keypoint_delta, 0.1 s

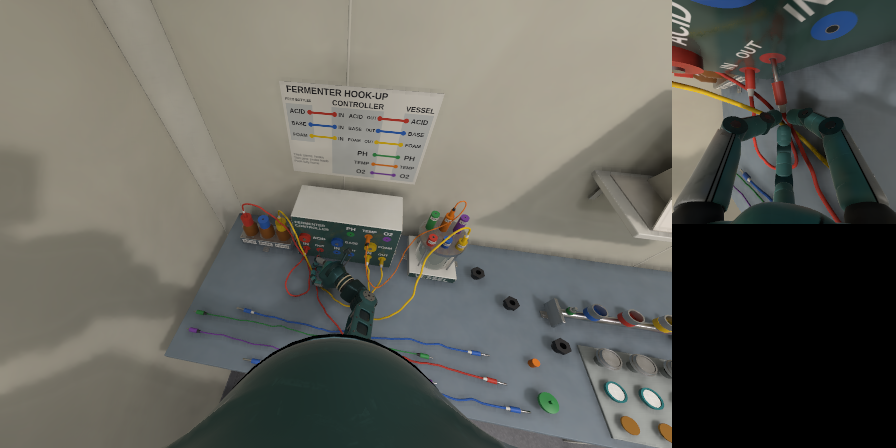R -71 828 439, -55 64 54, 34 76 -55, 10, tips 0 -12 153, 11 6 153, -13 7 153. Base. Camera 875, 0 79 61, 100 0 0

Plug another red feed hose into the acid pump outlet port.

R500500500503507495496493505t500505500i493496500m506497499
